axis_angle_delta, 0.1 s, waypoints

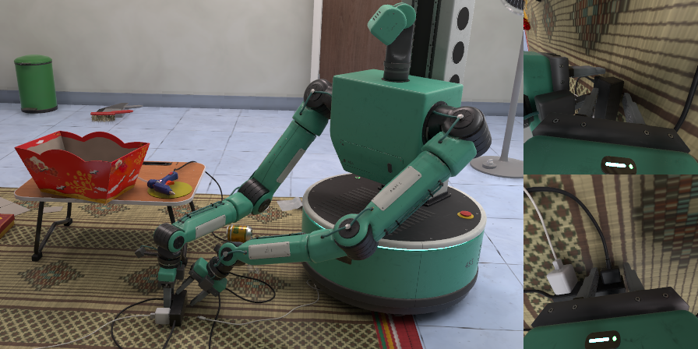R 651 -321 28, 4 -5 -100, -68 -74 1, 47. L 613 -279 42, 49 -50 -72, -51 51 -70, 46. Camera 1391 914 968, -63 -70 -35, -75 67 1

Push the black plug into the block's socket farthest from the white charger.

right position: 0.5 -0.4 1.5; rotation: -0.04 -0.95 -0.30 0.1
left position: -0.5 0.5 1.4; rotation: -0.12 -0.79 0.61 0.6
